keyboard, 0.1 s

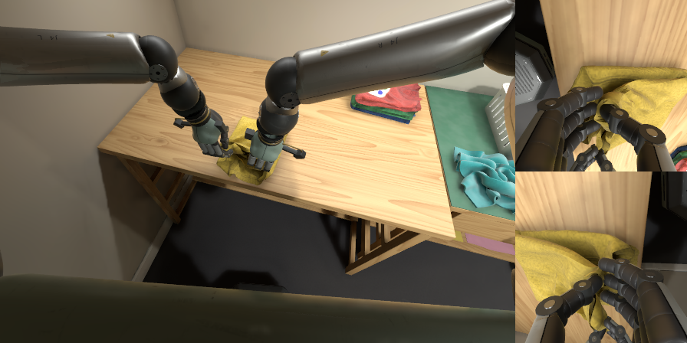R 11 513 391, -12 95 28, -30 23 -92, 0, tips 0 -7 143, 23 6 145, 0 10 147, -23 5 145. L -101 512 428, 25 96 15, 31 -23 92, 1, tips 0 7 143, 23 -7 145, 0 -11 147, -23 -6 145. Base. Head 4 56. Camera 595, 0 83 56, 100 0 0

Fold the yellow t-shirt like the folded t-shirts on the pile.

R> f6 s2 k1 L> a1 f7 s2 k1 x1
